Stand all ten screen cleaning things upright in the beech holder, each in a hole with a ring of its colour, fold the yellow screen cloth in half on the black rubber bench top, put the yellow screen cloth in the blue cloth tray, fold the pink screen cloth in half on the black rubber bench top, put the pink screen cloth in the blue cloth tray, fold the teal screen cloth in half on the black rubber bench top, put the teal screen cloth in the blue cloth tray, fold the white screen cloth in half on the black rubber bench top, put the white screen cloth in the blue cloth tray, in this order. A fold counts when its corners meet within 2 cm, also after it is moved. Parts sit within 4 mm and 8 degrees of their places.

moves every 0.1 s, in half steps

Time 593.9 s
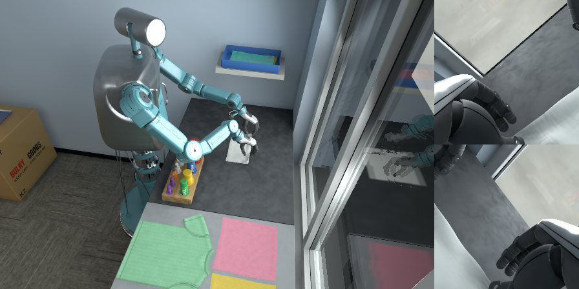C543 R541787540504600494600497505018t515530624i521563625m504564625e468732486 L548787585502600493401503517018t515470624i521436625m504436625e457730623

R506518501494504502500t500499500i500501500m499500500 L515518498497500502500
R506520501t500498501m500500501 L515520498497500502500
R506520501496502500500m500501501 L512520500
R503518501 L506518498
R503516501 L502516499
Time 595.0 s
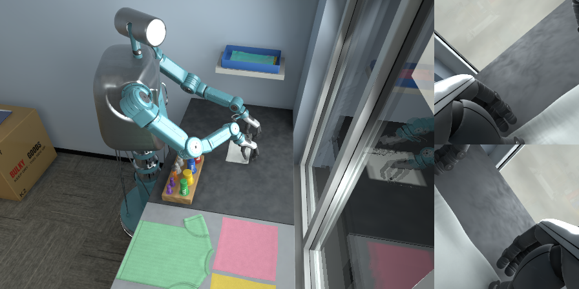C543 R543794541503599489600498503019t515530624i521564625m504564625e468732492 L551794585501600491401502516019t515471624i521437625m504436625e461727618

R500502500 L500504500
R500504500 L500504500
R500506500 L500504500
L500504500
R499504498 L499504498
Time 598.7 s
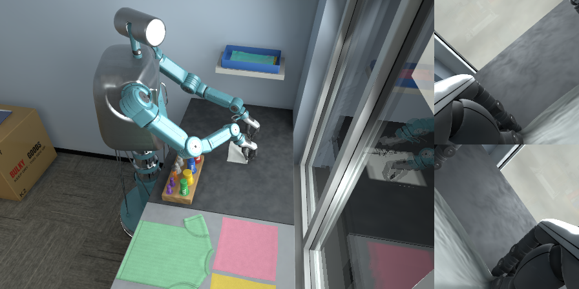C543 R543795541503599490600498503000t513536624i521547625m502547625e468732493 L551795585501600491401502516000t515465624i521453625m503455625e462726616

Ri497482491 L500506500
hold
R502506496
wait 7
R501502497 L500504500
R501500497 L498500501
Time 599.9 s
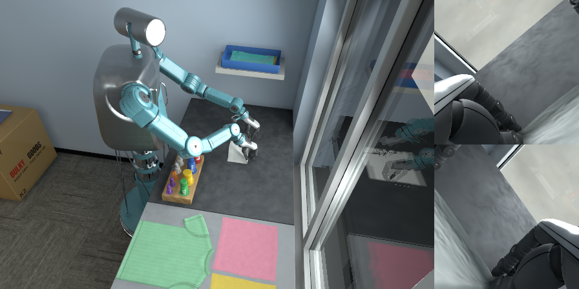C543 R543795541503599490600498503000t513536624i522547625m502547625e468732493 L551795584501600491401502517000t515465624i521453625m503455625e462726616

R498494497 L497494502
R494486499501500497500 L495488503
R493480500 L492482503499500498500
R491476501501500497500 L489476502
R488470503498500497500 L487470506500500496500
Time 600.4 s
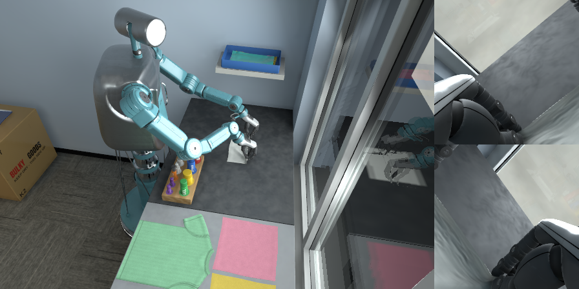C543 R542791540504599490600496503000t513536624i522547625m502547625e467733490 L549791585502600491401503517000t515465624i521453625m503455625e459729620

R483466503498500497500 L484466505
R479462504500500496500 L480464506498500497500
R476460503500500496500 L474460504497498495500
R474460504498498494500 L471458507497498495500
R473460505498498494500 L469460508497498495500
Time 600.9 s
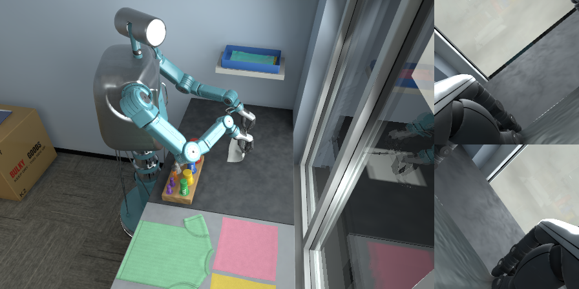C543 R537782541508599489600492503000t513536624i522547625m502547625e465734486 L544782586506599489401507516000t515465624i521453625m503455625e452734628

R473460503497496495500 L471460507497498495500
R475458502497496495500e500496481 L470460505498496494500
R479458501498494494500 L471458502498494494500
R485460498500492496500 L469460500497492495500
R490460495500488496500 L470460498497490495500
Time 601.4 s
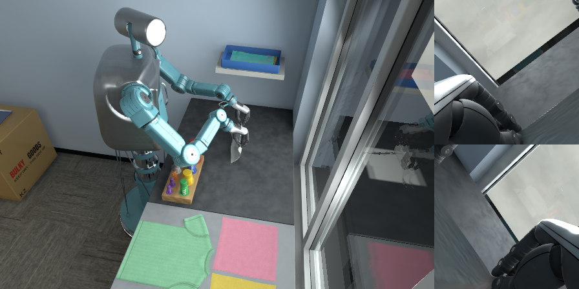C543 R531771542515598489599486507000t513536624i522547625m502547625e465733481 L536771586512599488402513512000t515465624i521453625m503455625e445738634

R493460493498488494500 L472460497497490495500
R494462494498488494500 L475462497497490495500
R494466494500490496500 L476466496497492495500
R494472494500492496500 L479472497498492497500
R495476496500494496500 L483476496498494497500
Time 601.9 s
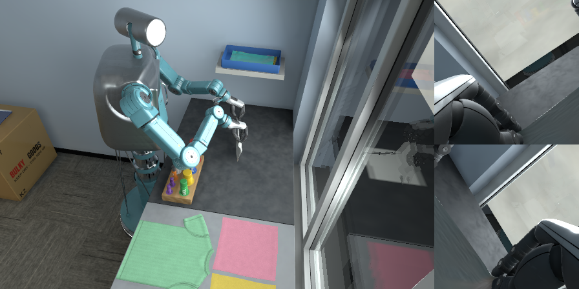C543 R530761540520597490597482517000t513536624i521547625m502547625e465731475 L530761585518597486402518503000t515465624i521453625m503455625e440740634

R496480498501494497500 L487482499499496498500
R498484497499494498500 L490486499499496498500
R498490497 L493490500
R499494498 L494494499e500498504
L498498501e503496505
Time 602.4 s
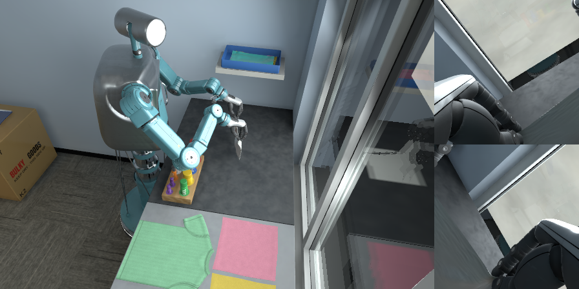C543 R529757540523597490596480521000t513536624i521547625m502547625e465730473 L527757585520597486402520499000t515465624i521453625m503455625e439741634

Le502498503
L500500500
hold
hold
hold
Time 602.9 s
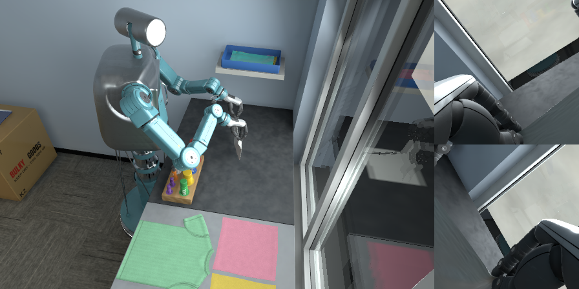C543 R529757540523597490596480521000t513536624i521547625m502547625e466730473 L527757585520597486402520499000t515465624i521453625m503455625e439741634

hold
hold
hold
hold
hold
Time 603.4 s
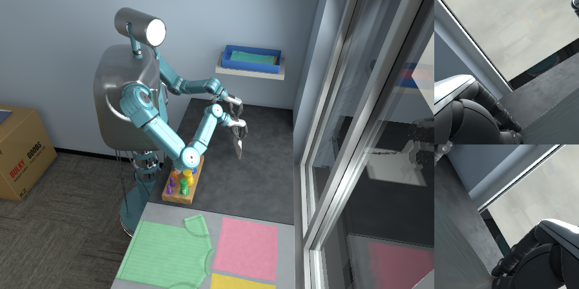C543 R529757540523597490596480521000t513536624i521547625m502547625e466730473 L527757585520597486402520499000t515465624i521453625m503455625e439741634

hold
hold
hold
hold
hold
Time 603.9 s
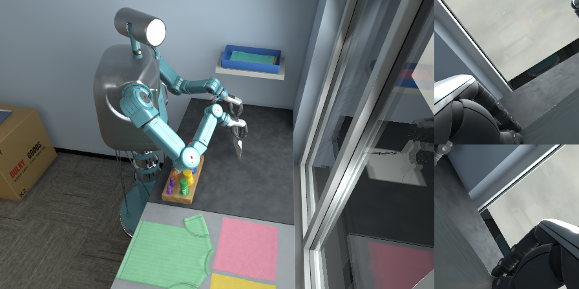C543 R529757540523597490596480521000t513536624i521547625m502547625e466730473 L527757585520597486402520499000t515465624i521453625m503455625e439741634

hold
hold
hold
R500496500 L500494500
R500486500e489496505 L500486500e494490490
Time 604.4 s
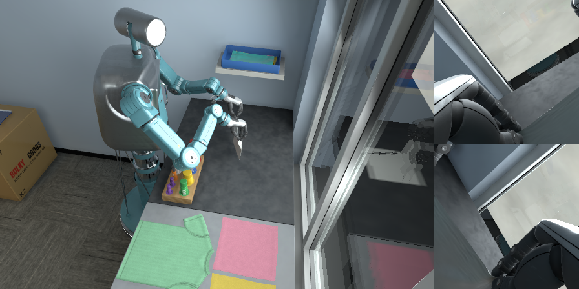C543 R529757540523597490596480521000t513536624i521547625m502547625e466730473 L527757585520597486402520499000t515465624i521453625m503455625e439741634

R500472500502500499500e480488510 L500474500e490480485
R499462498e477478512 L498462501e488468484
R499456498e480472513 L498456501e490462485
R500448500e484468515 L501448502e493458485
R500450500e485466514 L501448502e495458489
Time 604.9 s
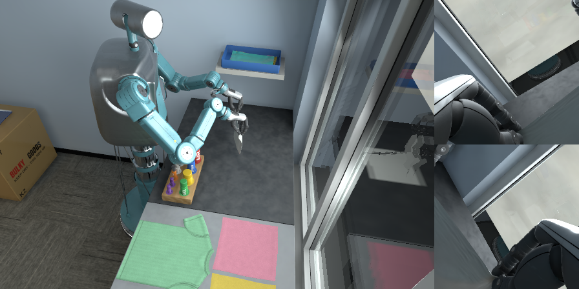C543 R529748540523597491595479521000t513536624i521547625m502547625e461724477 L527748585520597486402520499000t515465624i521453625m503455625e437732630

R500456500e486466511 L500454500e495458492
R500458500e486464509 L500458500e493458493
R500458500e488462507 L500458500e493458493
R500456500e488462507 L500456500e494458494
R500456500e489462509 L500456500e496458493
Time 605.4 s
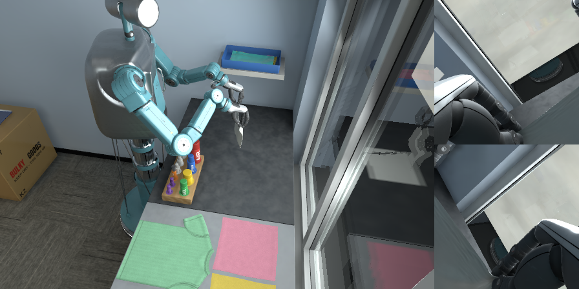C543 R529734540523597491596479521000t513536624i521547625m502547625e458715479 L527734585520597486402520499000t515465624i521453625m503455625e436721628

R500458500e488462507 L500458500e494458494
R501458497e490462506 L500460500e494458494
R500458500e491462508 L501458502e494458494
R500458500e491462508 L501456502e496458493
R500458500e491462508 L500458500e496458493
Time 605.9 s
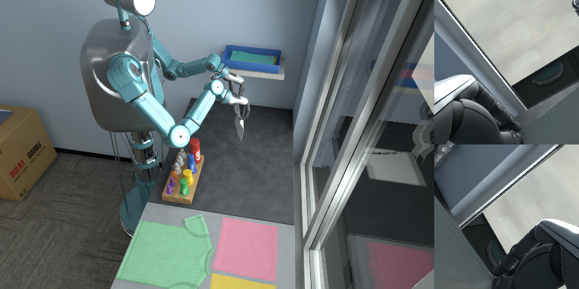C543 R529723540523597491595479521000t513536624i521547625m502547625e455705482 L527723585520597486402520499000t515465624i521453625m503455625e435710626

R499460498e491464508 L500460500e494458494
R500462500e489464509 L500462500e494460494
R500458500e490464511 L500458500e496460493
R502460499e489464509 L500460500e494460494
R500460500e489464509 L500460500e495460492
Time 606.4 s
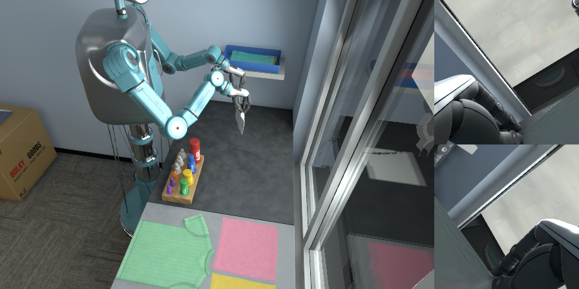C543 R529712540523597491596479521000t513536624i521547625m502547625e453695484 L527712585520597486402520499000t515465624i521453625m503455625e434699624

R500462500e489466512 L500464500e493460493
R500468500e484468512 L500470500e490462492
R500482500e484478512 L500480500e490474492
Re489494512 Le493490493
hold
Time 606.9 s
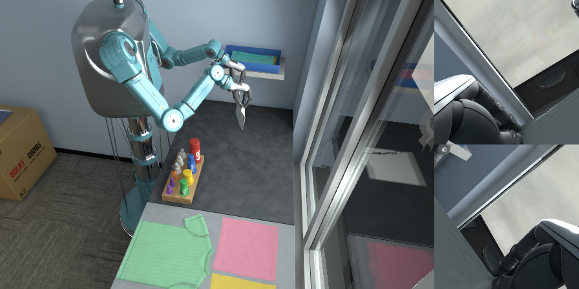C543 R529706540523597491596479521000t513536624i521547625m502547625e449689487 L527706585520597486402520499000t515465624i521453625m503455625e433691622

hold
hold
hold
R499498498
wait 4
R502496499 L500496500500498500500
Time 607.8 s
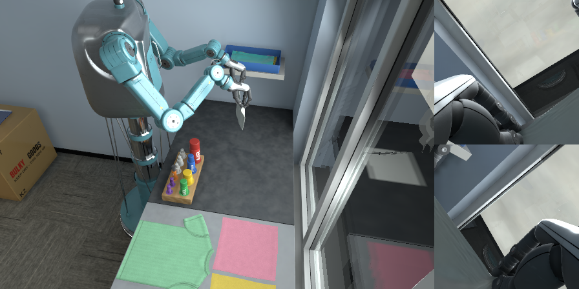C543 R529706540523597491595479521000t513536624i521547625m502547625e449689487 L527706585520597486402520499000t515465624i521453625m503455625e433691622

R502494499500498500500 L500494500e505496511
R503488498 L499488498e511492517
R504482495499496498500 L501482497499498498500e512492516
R504476495499496498500 L500474493499496498500e516488514
R505470492499494498500 L499470491499494498500e522484517
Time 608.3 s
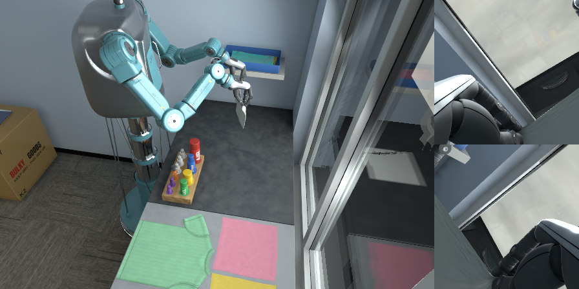C543 R530702539524597491595479524000t513536624i521547625m502547625e450688486 L527702584521597486402521497000t515465624i521453625m503455625e435690625

R507464493499494498500 L500464488500494500500e527480516
R509460492500492500500 L500460488500494500500e529478512
R511452491499492498500 L500452486499492498500e532476510
R510448489499492498500 L499448484497492499500e534474509
R510446489499490498500 L499446484497492499500e536470505
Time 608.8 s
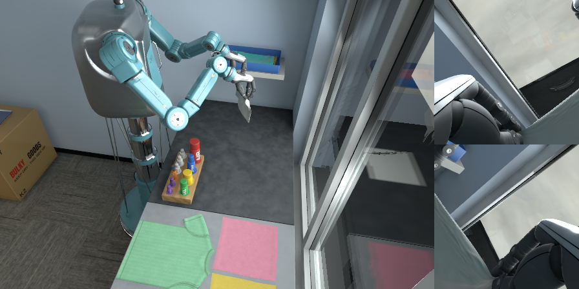C543 R532693537526596492593478529000t513536624i521547624m502547625e456684484 L527693581523596487403522491000t515465624i521453625m503455625e443684628

R510446489499490498500 L499446484497492499500e538466504
R511446488499490498500 L498446482499492498500e539464501
R511446488499490498500 L498446482499490498500e539462499
R511446488499492498500 L498446482499490498500e538460497
R511446488499492498500 L499446484499492498500e538458497
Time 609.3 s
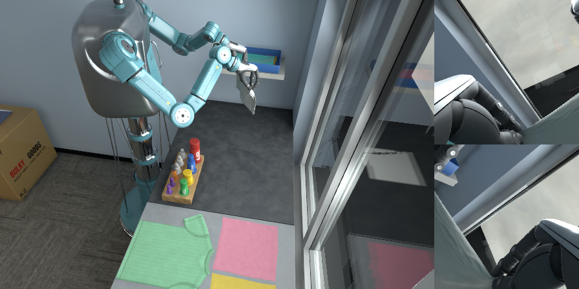C543 R535677534528596493589476538000t513536624i521547624m502547625e462678482 L527677576525596487404523482000t515465624i521453625m503455625e453674629

R513448487499490498500 L500446481497492499500e537456495
R515450486499490498500 L501450478497492499500e535454492
R517456482499490498500 L500456474499490498500e532454487
R521464477499490498500 L499464468499490498500e529458479
R527474471499488498500 L498472459498488497500e524470466
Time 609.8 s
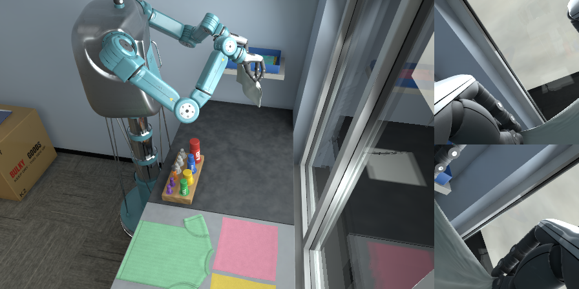C543 R539665530530595495585476546000t513537624i521547624m502547625e468671479 L527665570528595488407524473000t515465624i521453625m503455625e462662626

R532480468498486497500 L499480453498488497500
R534486464498486497500 L498486449498488497500
R538488462500488496500 L498488444499488498500
R538490462501488497500 L498490444497488499500e512474448
R536492463499486498500 L498492444496488498500e514464455
